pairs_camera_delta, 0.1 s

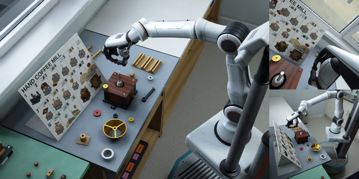R -94 -134 1833, -2 65 76, -85 -40 33, 8, tips 24 45 154, 25 84 157, 9 64 89, -14 61 79, -31 60 72. Base. Camera 1389, -1 -67 -74

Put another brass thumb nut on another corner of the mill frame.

position x=-2 y=+27 z=-30 rotation rx=-0.6 ry=-4.6 rz=-5.3 grip=-8 thumb thumb_x=+1 thumb_y=+5 thumb_z=-2 index index_x=+1 index_y=-6 index_z=-2 middle middle_x=+0 middle_y=+0 middle_z=+0 ring ring_x=+0 ring_y=+0 ring_z=+0 little little_x=+1 little_y=+0 little_z=+0 | base forward=+0 left=+0 turn_left=+0.0
